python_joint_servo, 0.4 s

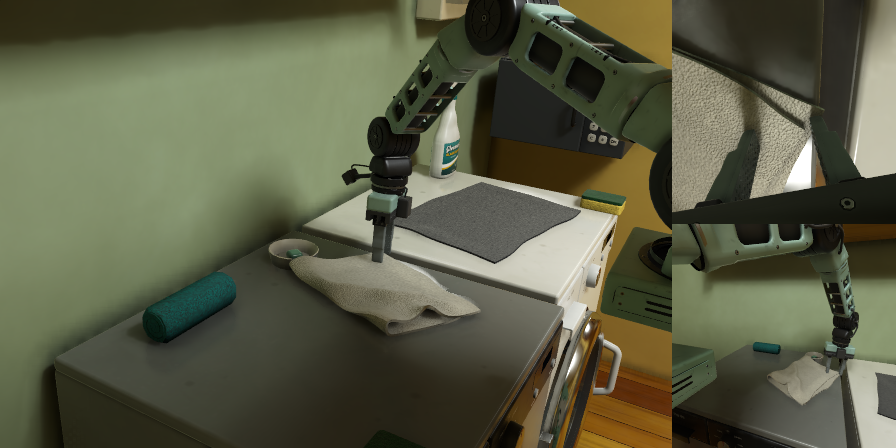R joints 31 65 3 74 1 44 -42, 753 -401 871, -2 9 -100, 19 -98 -9, 46. Torso joints 779. Camera 234 676 1400, 47 -80 -37, -85 -52 5
arm.servo_j([0.540, 1.139, 0.055, 1.285, 0.022, 0.774, -0.725])
arm.gripper.move(0.046)
torso.move(0.779)

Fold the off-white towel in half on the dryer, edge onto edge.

arm.servo_j([0.540, 1.139, 0.056, 1.284, 0.022, 0.778, -0.725])
arm.gripper.move(0.031)
